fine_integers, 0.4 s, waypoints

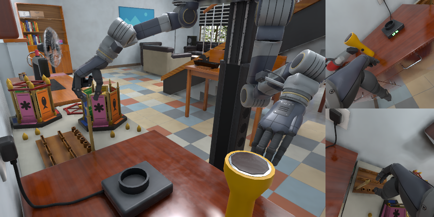R 622 -95 970, 3 -2 -100, 94 -35 3, 20, tips 15 29 125, 24 64 126, 6 64 125, -10 40 66, -21 39 60. L 351 380 893, 0 0 -100, -100 0 0, 96, tips 15 12 123, 21 -106 124, 4 -106 125, -13 -107 122, -28 -104 102. Base. Camera 829 547 1181, -59 -72 -37, -78 63 1
62175,-9543,97033,25506,17785,219,2018,1500,2905,12469,2356,6400,12566,621,6447,12548,-1003,4032,6606,-2105,3940,5966,35054,37975,89296,22210,-22197,-39,9600,1511,1200,12309,2107,-10568,12423,401,-10622,12529,-1251,-10690,12154,-2811,-10438,10221,0,0,0

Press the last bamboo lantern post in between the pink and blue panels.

63935,-7366,96433,25457,17776,344,1993,1515,2899,12467,2353,6405,12565,619,6464,12545,-1006,4034,6600,-2075,3941,5983,35076,37900,89334,22214,-22204,-21,9600,1511,1200,12309,2107,-10568,12423,401,-10622,12529,-1251,-10690,12154,-2811,-10438,10221,-7,-49,-1
